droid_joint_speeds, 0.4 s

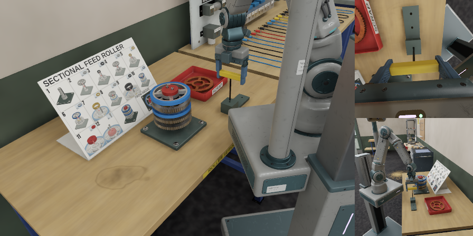R joints -75 16 -47 138 22 33 55, 334 169 152, 0 -1 -100, -71 -71 1, 89. Torso joints 564. Base. Camera -597 430 682, 80 -4 -59, -11 -99 -7

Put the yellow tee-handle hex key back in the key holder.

[0.10, 0.08, 0.10, 0.02, 0.13, -0.08, -0.12, 0.28, 0.000, 0.000, 0.000, 0.000]
